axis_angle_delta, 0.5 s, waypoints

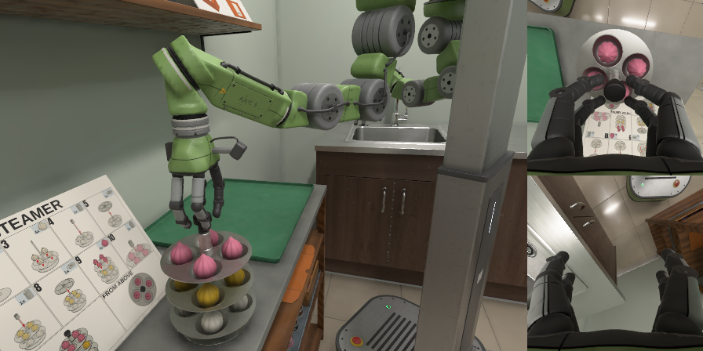R 410 -342 211, 0 0 -100, 0 100 0, 126, tips 18 -74 147, 18 74 147, -18 74 147, -18 -74 147. L 122 737 234, 0 1 -100, -55 83 0, 30, tips 18 22 146, 18 -23 146, -18 -23 147, -18 23 147. Base. Camera -342 1002 490, 70 -63 -33, -68 -73 -5

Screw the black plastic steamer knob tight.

right position: 0.0 0.0 0.0; rotation: 0.67 -0.74 -0.03 0.1; index: 0.0 0.0 0.0; middle: 0.0 0.0 0.0; ring: 0.0 0.0 0.0
left position: 0.0 0.0 0.1; rotation: -0.01 -0.01 1.00 60.8; gripper: 2.9; thumb: 0.0 0.1 0.0; index: 0.0 0.0 0.0; middle: 0.0 -0.1 0.0; ring: 0.0 0.0 0.0
base: 0.0 0.0 0.0
